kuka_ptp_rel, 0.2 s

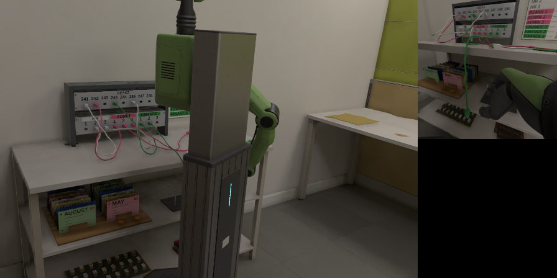R joints -49 28 70 40 59, 123 -323 636, 38 45 -81, 91 -32 24, 17, tips 15 24 124, 15 70 125, 6 43 74, -10 41 66. Torso joints 702. Base. Camera -685 992 1352, 50 -81 -30, -84 -54 7

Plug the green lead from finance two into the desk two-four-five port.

PTP_REL {A1 5.01, A2 -3.78, A3 -7.19, A4 0.10, A5 6.70}
GRIP(17.3)
